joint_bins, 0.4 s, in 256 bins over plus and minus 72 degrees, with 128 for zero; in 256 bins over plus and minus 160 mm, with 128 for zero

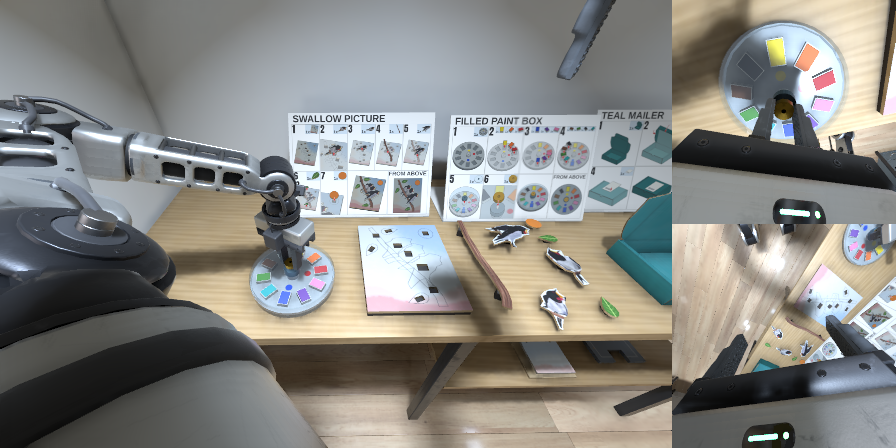R joints 147 -4 -121 60 -26 98 -129, 402 29 475, 0 0 -100, 0 100 0, 110. L joints 45 91 -68 121 -101 70 46, 305 395 74, 1 0 -100, 25 -97 0, 25. Torso joints 430. Base. Head 44 41. Camera 101 58 512, 54 52 -66, 70 -72 0

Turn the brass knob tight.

128 128 128 128 128 128 128 255 125 128 131 128 129 128 41 47 128 128 128 128 128 128
